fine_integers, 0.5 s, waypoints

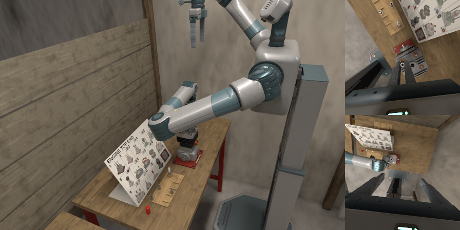R 438 -61 705, 0 0 -100, 0 -100 0, 128. L 436 100 248, 1 0 -100, 94 -35 1, 13. Base. Camera 50 1110 977, 38 -78 -50, -91 -40 -6
43835,-6069,70497,31414,-3,-33,12800,43575,9992,24797,25779,17898,85,1308,0,0,0

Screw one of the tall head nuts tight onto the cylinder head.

43844,-6111,70492,31418,-5,-16,12800,43561,9978,24106,30354,7946,47,0,1,-2,1
